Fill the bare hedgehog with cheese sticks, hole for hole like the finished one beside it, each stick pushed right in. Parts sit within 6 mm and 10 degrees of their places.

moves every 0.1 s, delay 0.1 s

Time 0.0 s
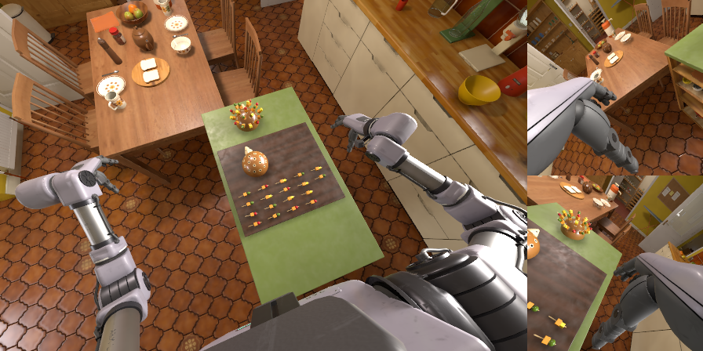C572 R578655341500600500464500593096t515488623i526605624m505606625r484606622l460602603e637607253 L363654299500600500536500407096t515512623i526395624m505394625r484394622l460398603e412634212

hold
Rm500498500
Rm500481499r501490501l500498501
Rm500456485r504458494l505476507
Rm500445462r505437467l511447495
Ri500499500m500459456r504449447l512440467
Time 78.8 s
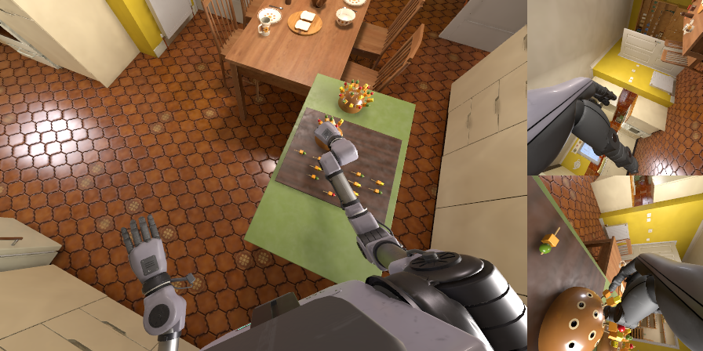C572 R575682361539575554429488569015t515526624i522567625m505544574r489540566l473538559e591648241 L414646250437560549499562422096t515512623i526395624m505394625r484394622l460398603e450625127

R501506489497512513500
R501506490496512513500
R500505490496512513500
R501505489497512513500
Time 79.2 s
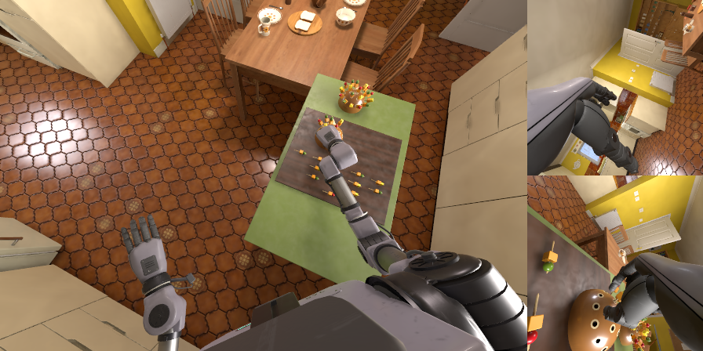C572 R575685356532584543446479581015t515526624i522567625m505544574r489540566l473538559e591649238 L414646250437560549499562422096t515512623i526395624m505394625r484394622l460398603e450625127

R501506488497512513500
R501506489497512513500
R501505489496512513500
R501505489496512513500
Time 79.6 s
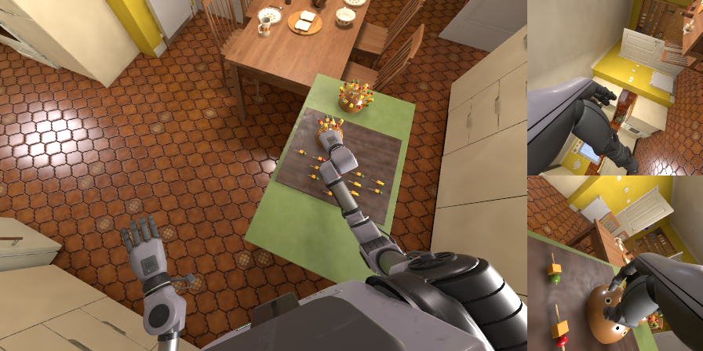C572 R575687351522592534466475591015t515526624i522567625m505544574r489540566l473538559e592649235 L414646249437561549499562422096t515512623i526395624m505394625r484394622l460398603e450625127

R501505489497512513500
R501505489497512513500
R501505490497512513500
R501506490497512513500
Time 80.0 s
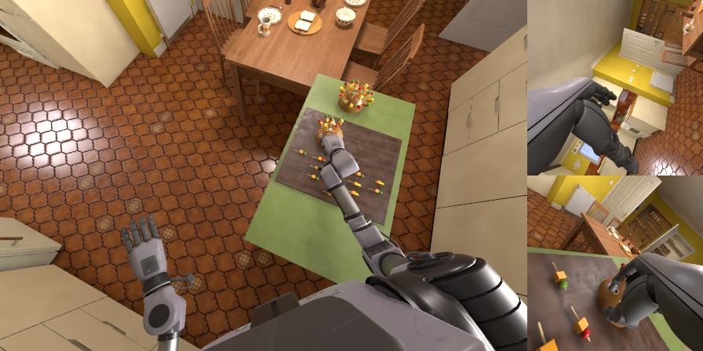C572 R575690346508596526489475596015t515526624i522567625m505544574r489540566l473538559e594648231 L414646250437561549499562422096t515512623i526395624m505394625r484394622l460398603e450625127

R501506489497512513500
R501505488497512513500
R501505489496512513500
R501505489496512513500
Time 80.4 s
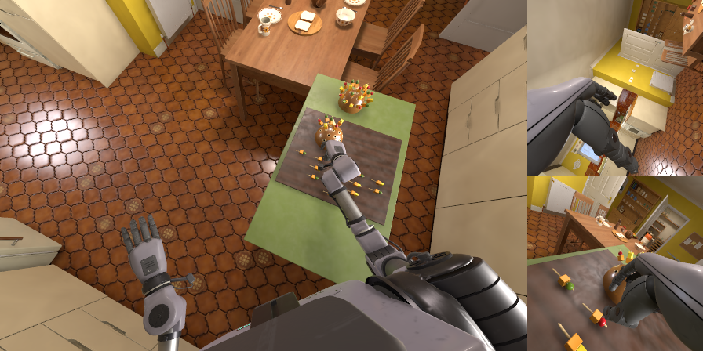C572 R574692341493597521512480597015t515526624i522567625m505544574r489540566l473538559e596648228 L414646249437561549499562422096t515512623i526395624m505394625r484394622l460398603e450625127

R501505489497512513500
R500506488497512513500
R500506488497512513500
R500506488497512513500
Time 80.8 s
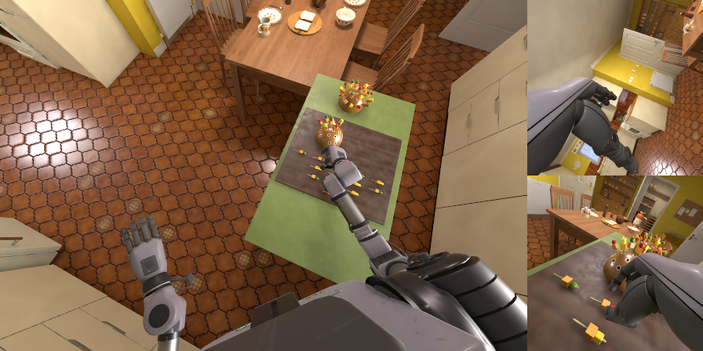C572 R574695336477595520533489594015t515526624i522567625m505544574r489540566l473538559e598647224 L414646250437561549499562422096t515512623i526395624m505394625r484394622l460398603e450625127

R500505488496512514500
R500505488496513514500
R501505489497513513500
R501505489497512513500
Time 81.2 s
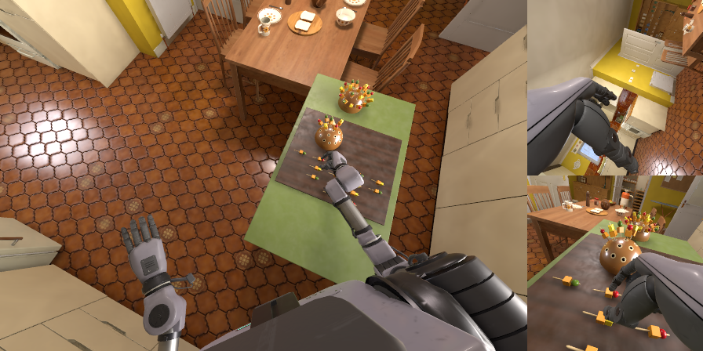C572 R573697331462590521551502586015t515526624i522567625m505544574r489540566l473538559e600645220 L414646250437561549499562422096t515512623i526395624m505394625r484394622l460398603e450625127

R502505489497512513500
R502503491498511512500
R502503493498510511500
R501502497499506506500
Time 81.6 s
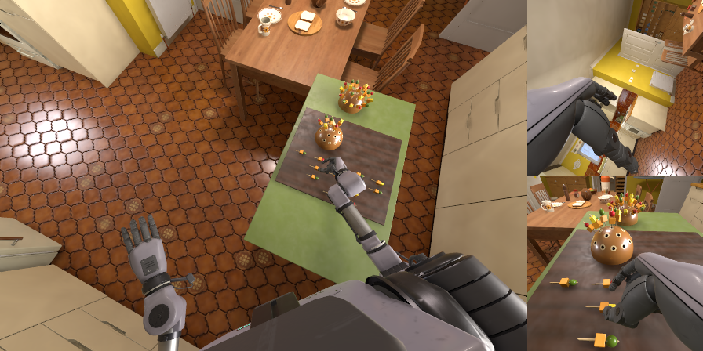C572 R574698327449583525564516576015t515526624i522567625m505544574r489540566l473538559e603644217 L414646249437561549499562422096t515512623i526395624m505394625r484394622l460398603e450625127

hold
R500500500
hold
hold
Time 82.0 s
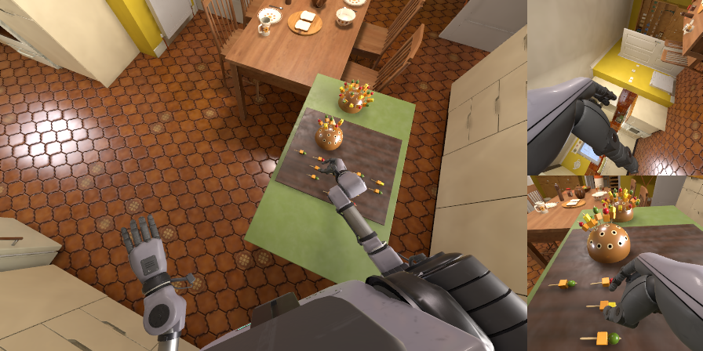C572 R574698327449582526565517574015t515526624i522567625m505544574r489540566l473538559e603644216 L414646249437561549499562422096t515512623i526395624m505394625r484394622l460398603e450625127

hold
R497508500
R495515500499500500500
R494516501
R495512502
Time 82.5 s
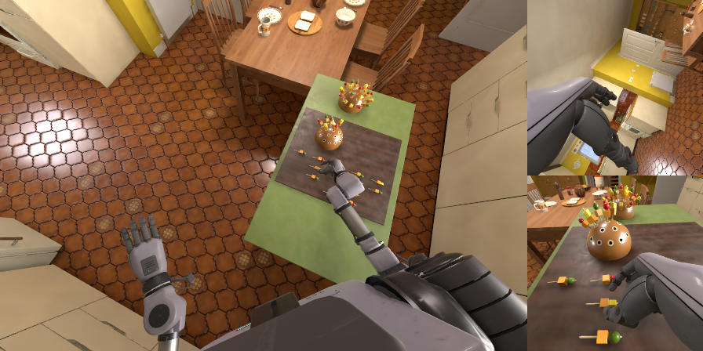C572 R572702326449582525565518574015t515526624i522567625m505544574r489540566l473538559e599646217 L414646249437560549499562422096t515512623i526395624m505394625r484394622l460398603e450625127

R497507502t500504501i500497501
R499504500
R500502500t500504500i500496500
R500502500t500505500i499494500
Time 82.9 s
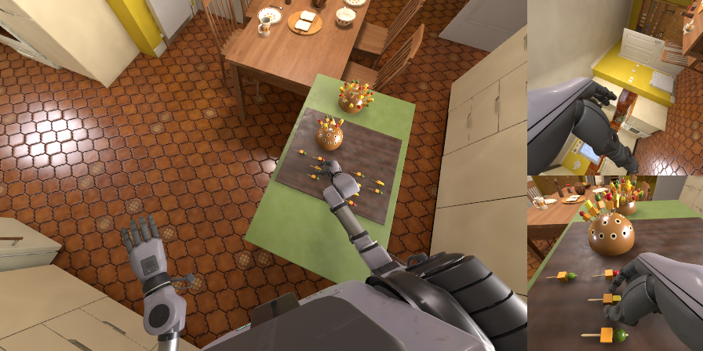C572 R571705327449582525565517574010t515529625i522565626m505544574r489540566l473538559e597646217 L414646250437560549499562422096t515512623i526395624m505394625r484394622l460398603e450625127

Rt500505500i500494500
R500501500i500494500
Rt500501499i500497499
R500499500t501511496i499489495m500500499r500500499l500500499
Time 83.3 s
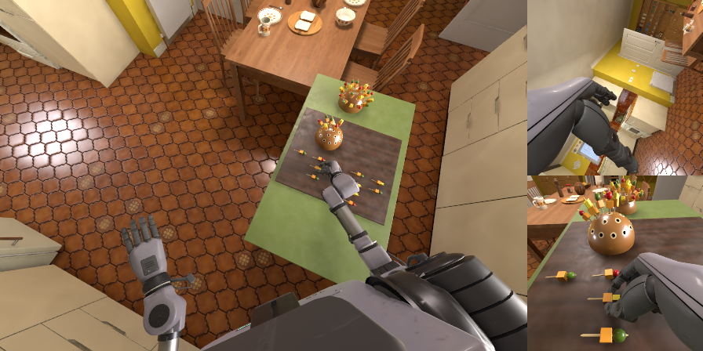C572 R571706327449582525565517574005t515532625i522560626m505544574r489540566l473538559e596646217 L414646250437560549499562422096t515512623i526395624m505394625r484394622l460398603e450625127

R500495499t502521492i498480491m500500497r500500497l500500497
R500491500500499500500t503527489i498475488
R499489504500495496500t503519494i498482493m500500497r500500497
R497488507499490491500t504510497i499490496m500500497r500500497l500500498
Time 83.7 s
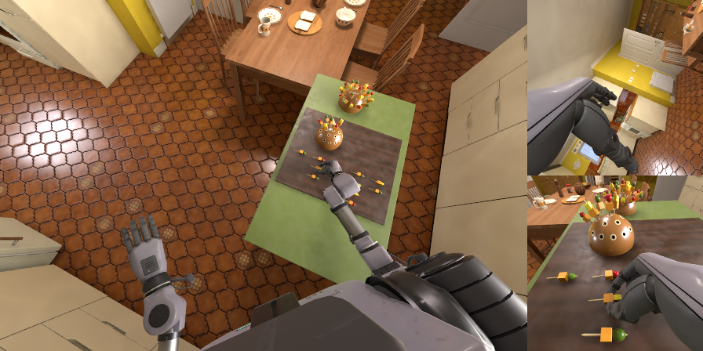C572 R571703327449583524564517575001t512535623i521557625m505544571r489540563l473538556e598646218 L414646249437561549499562422096t515512623i526395624m505394625r484394622l460398603e450625127

R496487510499488488500t506510497m500500497l500500498
R496486511499487487500i499489496m500500497r500500497l500500498
R497486512499487486500m500500497l500501498
R497486513500486486500t503511497m500500497r500501497l500501498
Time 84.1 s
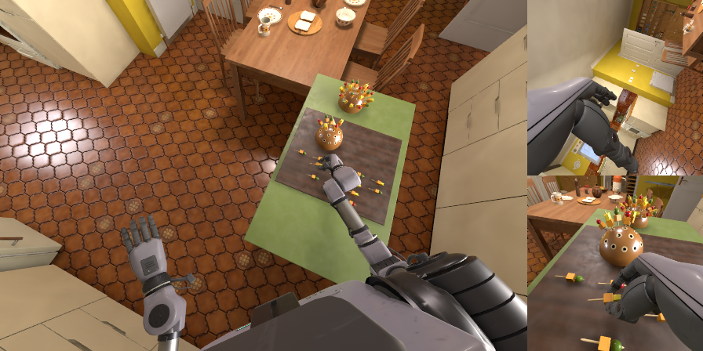C572 R570698331461591515551508586002t515534624i521558625m505544567r489540560l473538554e596647224 L414646249437560549499562422096t515512623i526395624m505394625r484394622l460398603e450625127

R497486513500486487500
R498486513500487487500m500500497r500501498l500501498
R498486513500487487500
R497486513500487487500
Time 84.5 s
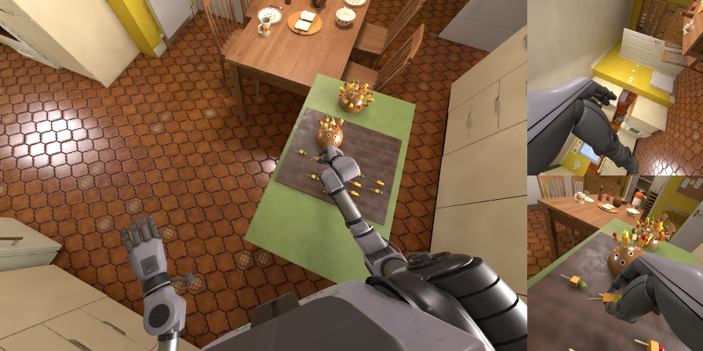C572 R570692337478597509533499594002t515534624i521558625m505544564r488541557l473539552e593649230 L414646250437560549499562422096t515512623i526395624m505394625r484394622l460398603e450625127

R497488512500487487500m500501499r500501499l500501499
R497488512500487487500
R497489512500487487500
R496490512501487487500
